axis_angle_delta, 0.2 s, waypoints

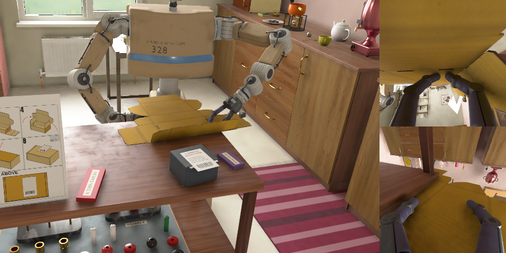R 307 -49 779, 24 94 25, -97 25 0, 99, tips 0 -58 146, 0 57 147. L 494 121 816, 24 -73 -64, 95 30 1, 8, tips 0 13 145, 0 -12 145. Base. Camera 1860 -244 1497, -88 18 -44, 16 98 6

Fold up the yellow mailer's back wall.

right position: -0.7 5.0 0.2; rotation: -0.77 0.48 0.42 0.4; gripper: 10.0; thumb: 0.0 -0.1 0.0; index: 0.0 0.0 0.0
left position: -0.2 0.0 -0.6; rotation: 0.45 0.89 0.00 0.8; gripper: 1.2; thumb: 0.0 0.1 0.0; index: 0.0 -0.1 0.1
base: 0.0 0.0 0.0
